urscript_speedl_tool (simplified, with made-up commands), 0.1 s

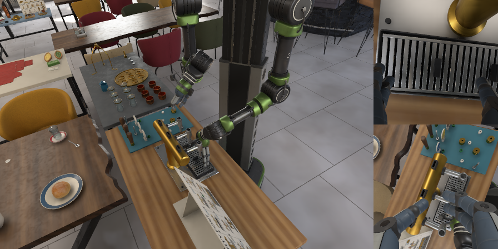R -100 641 876, -38 91 15, 58 11 81, 22, tips 0 -20 145, 12 19 146, -12 19 147. L -17 966 849, -26 96 -11, -49 -3 87, 126, tips 0 75 145, 12 -85 142, -12 -74 147. Base. Camera 1003, -5 66 75, 100 8 0

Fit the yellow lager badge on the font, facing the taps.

right: speedl(in_tool([0.000, 0.005, -0.003, 0.00, 0.00, 0.00]), a=5)
right: rq_move(210)
right: set_thumb([0.000, 0.000, 0.000])
right: set_index([0.000, 0.000, 0.000])
right: set_middle([0.000, 0.000, 0.000])
left: speedl(in_tool([-0.089, -0.009, -0.079, -0.16, -0.02, 0.35]), a=5)
left: rq_move(0)
left: set_thumb([0.000, 0.000, 0.000])
left: set_index([0.000, 0.020, 0.009])
left: set_middle([0.000, 0.000, 0.000])
set_base([0.000, 0.000, 0.00])
